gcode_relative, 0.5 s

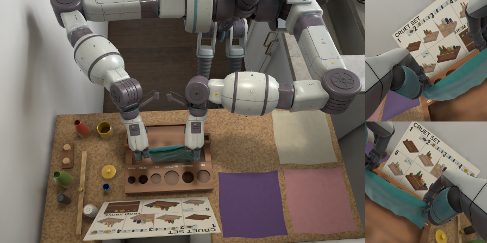R 645 -409 165, 10 3 -99, 99 12 10, 0, tips 23 50 151, 30 74 153, 6 66 154. L 643 -227 169, 10 1 -99, -99 -2 -10, 0, tips 15 -68 145, 29 -55 150, 6 -80 152. Base. Camera 992 -303 1214, -40 4 -91, 3 100 3

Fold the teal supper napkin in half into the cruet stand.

T1 G91 G1 X-13.1 Y0.0 Z-30.6 A0.0 B0.0 C0.5 S0.0
T2 G91 G1 X-13.6 Y0.5 Z-31.3
